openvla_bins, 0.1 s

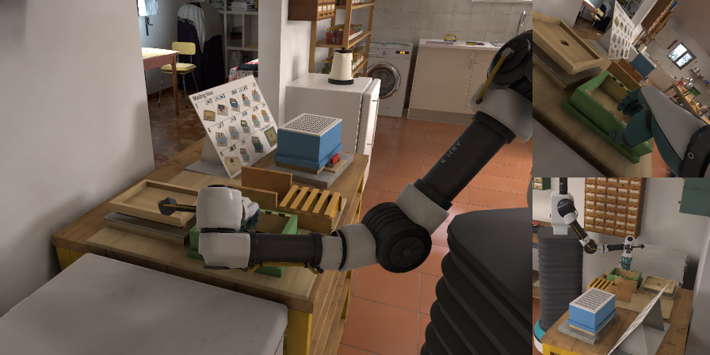R -71 127 876, 3 75 66, 14 -66 74, 39, tips 15 20 125, 21 74 126, 4 74 125, -12 75 122, -28 76 109. Base. Camera 572, 1 -91 -42

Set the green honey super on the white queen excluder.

128 137 132 128 128 128 103 128 128 128 128 128 128 128 128 128 128 128 128 128 128 128 128 128 128
